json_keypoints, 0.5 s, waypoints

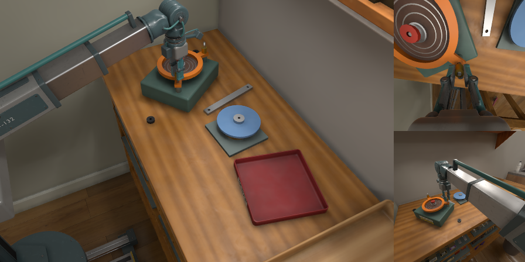R 763 107 157, 0 0 -100, 23 -97 0, 18. Base. Camera 419 -774 916, 28 60 -75, 90 -44 -1
{"arm": {"points": [763.1, 106.7, 276.7, 759.0, 125.1, 156.7, 767.5, 88.3, 156.7]}, "base": [0.0, 0.0, 0.000]}

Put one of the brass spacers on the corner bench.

{"arm": {"points": [758.5, 79.2, 315.8, 756.3, 88.9, 195.8, 760.8, 69.5, 195.8]}, "base": [-0.1, 0.0, 0.000]}
